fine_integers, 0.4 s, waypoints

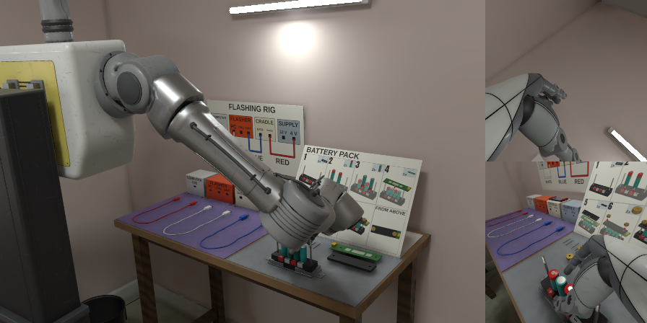R 479 -328 66, -27 58 -77, 91 41 -1, 26, tips 14 21 134, 16 80 136, 7 47 78, -11 44 69. L 514 350 608, 81 -56 17, -47 -80 -36, 104, tips 9 10 133, 25 -112 135, 7 -113 135, -11 -113 131. Base. Camera -581 -920 662, 79 56 -27, 56 -82 -6
47876,-32827,6557,-13646,-21114,-4768,2615,1376,2131,13416,1630,8034,13554,715,4697,7786,-1062,4429,6948,51431,35039,60811,16925,-9036,22681,10370,877,988,13310,2492,-11247,13485,652,-11253,13532,-1135,-11318,13131,0,0,0

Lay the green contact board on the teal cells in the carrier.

47924,-32845,7217,-13624,-21223,-4836,2624,1346,2161,13416,1634,8061,13559,714,4727,8002,-1064,4357,7152,51443,35009,60814,16922,-9036,22692,10370,877,986,13311,2492,-11249,13484,652,-11251,13532,-1135,-11318,13131,16,60,1
